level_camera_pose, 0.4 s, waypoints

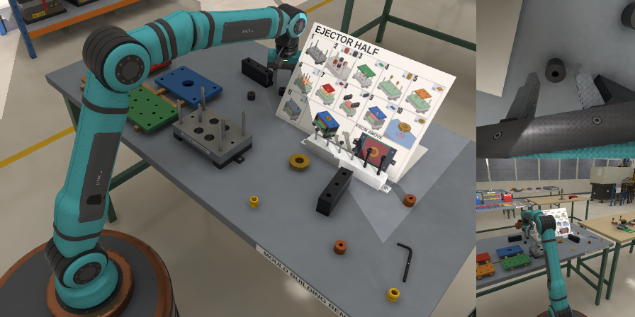R 155 757 1150, 0 100 0, -99 0 16, 43. Base. Camera 793, 0 69 72, 100 -1 0
R539689538500600500401500516043 B500500500

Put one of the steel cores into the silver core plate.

R539691538500600500401500516043
